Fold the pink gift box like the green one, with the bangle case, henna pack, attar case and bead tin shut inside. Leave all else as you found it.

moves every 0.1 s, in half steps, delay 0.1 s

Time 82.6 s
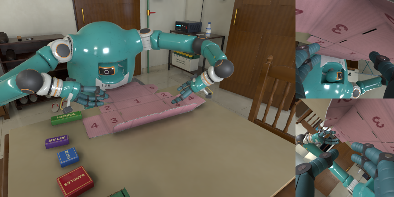C528 R456588408581544540442569543020t500481646i512519647m488518647e349590419 L533606449435567537458509410086t500553645i512449646m488449647e567561502

Rt500506500i500495500m500494500
Rt500506500i500495500m500494500
Rt500506500i500494500m500494500
Rt500506500i500494500m500494500
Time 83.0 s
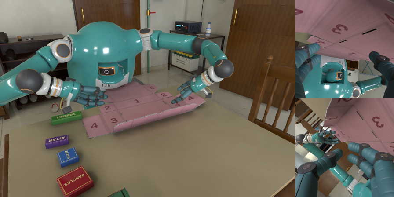C528 R456588408581544540442569543006t500489646i512513647m488511647e349590419 L533606449435567537458509410086t500553645i512449646m488449647e567561502

R502500498i500494500m500495500
R501500496i500494500 L502500498 B499501499
R503500493t500506497i500495498m500494498 L501500496 B497502499
R504500489500498500500t500509496i500494497m500492497 L501500492 B495503498
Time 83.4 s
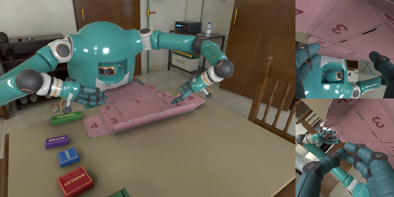C528 R456588407581544540442569543000t500494646i512507647m488505647e349590419 L533606449435567537458509410086t500553645i512449646m488449647e567561502

R504500487t500511494i500492496m500491495 L502500489500498500500 B494504497
R505500483t500510495i500493497m500492496 L504500487 B492506496
R506500479500498500500t500505498i500497499m500495498 L503500485500498500500 B491507496
R508500478t500501500i500500499m500499500 L503500483500498500500 B490507495
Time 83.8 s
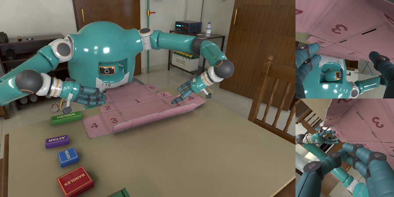C528 R456588407581544540442569543000t500497644i512504646m488503646e351590422 L533606449435567537458509410086t500553645i512449646m488449647e566561502

R508498474t500501500i500501500 L505500481500498500500 B489508494
R507500472500498500500t500500499m500499499 L504500479500498500500 B488508494
R509500472 L504500479500496500500 B488509494
R509500472500498500500t500502499i500499500m500498499 L504502479 B487509494
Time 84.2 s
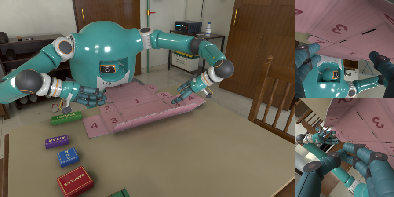C528 R456588407581544540442569543000t500496645i512506646m488504647e354590426 L533606449435567537458509410086t500553645i512449646m488449647e563562501

R509500470500498500500t500503499i500498500m500497499 L506502477500498500500 B487509493
R509500470 L506500477500498500500 B487509493
R508500468500498500500 L504498477 B487510493
R509500470500496500500t500502499i500499499m500498499 L504500479500498498500 B487510494
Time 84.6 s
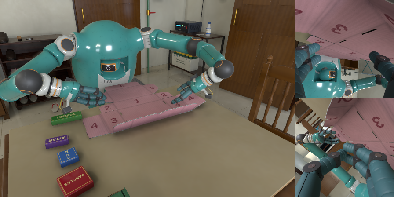C528 R456588407581544539442569543000t500496645i512505646m488504647e357590431 L533606448435566537458509410086t500553645i512449646m488449647e559562500

R510498474 L505500481500496500500 B487509494
R508500474 L504502479500496500500 B488508494
R506500475500498500500 L505502481 B489507495
R506500477 L503500483 B491507495
